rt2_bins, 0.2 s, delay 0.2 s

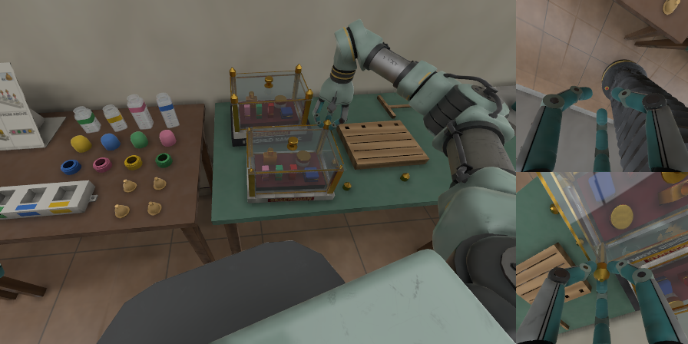R 547 -428 174, 0 0 -100, 95 31 0, 21, tips 0 -18 148, 15 9 148, -17 10 148. L 299 344 272, 0 0 -100, 67 -74 0, 34, tips 0 25 146, 21 -13 147, -22 -13 147. Base. Camera 93 -26 636, 58 -21 -79, -34 -94 0

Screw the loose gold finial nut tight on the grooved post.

0 128 128 128 127 128 115 248 128 132 126 124 125 125 133 126 124 128 128 128 128 128 128 194 128 128 128 128 128 128 128 128 128 128 128 128
